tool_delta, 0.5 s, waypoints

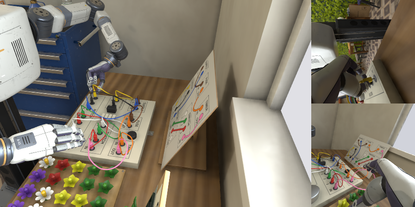R -251 474 449, 23 82 52, 83 -44 34, 96, tips 15 -12 123, 21 106 124, 4 106 125, -13 107 122, -28 104 102. L -265 596 891, 1 64 -76, 100 0 1, 1, tips 16 -35 124, 16 -56 125, 7 -45 62, -10 -43 56, -22 -42 51. Base. Camera 661, 1 60 80, 100 -2 0

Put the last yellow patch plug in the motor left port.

R500500500t500500500i500500500r500500500 L507501507508500490499t504472487i506527486m500500500r500500500l501501501 B500500500
